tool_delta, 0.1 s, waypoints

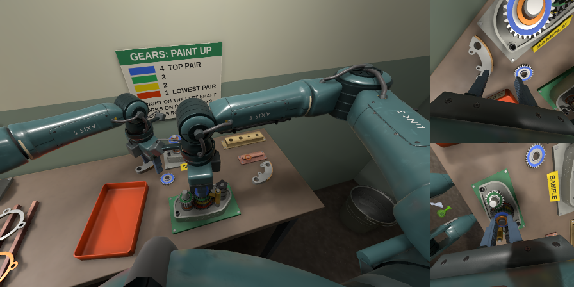R -34 394 252, 0 100 0, -13 0 99, 22. L -201 446 372, 0 100 0, 77 0 -64, 56. Base. Camera 493, 0 69 72, 100 0 0

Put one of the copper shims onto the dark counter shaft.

R500500500500500501513 L500500500 B500500500
